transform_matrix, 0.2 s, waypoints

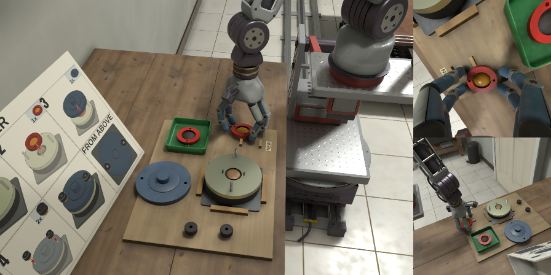R 602 -314 31, 13 2 -99, -42 -91 -7, 60, tips 19 -38 147, 18 38 147, -18 38 147, -18 -39 147. Base. Camera 1399 -283 720, -73 -11 -67, -15 99 0
matrix: 0.899 -0.417 0.133 0.602 -0.423 -0.906 0.017 -0.314 0.114 -0.072 -0.991 0.031; gripper: 0.060; thumb: 0.019 -0.038 0.147; index: 0.018 0.038 0.147; middle: -0.018 0.038 0.147; ring: -0.018 -0.039 0.147
base: 0.000 0.000 0.000

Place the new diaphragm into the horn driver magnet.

matrix: 0.899 -0.417 0.133 0.602 -0.423 -0.906 0.017 -0.313 0.114 -0.072 -0.991 0.032; gripper: 0.056; thumb: 0.019 -0.035 0.147; index: 0.018 0.034 0.147; middle: -0.018 0.033 0.147; ring: -0.018 -0.035 0.147
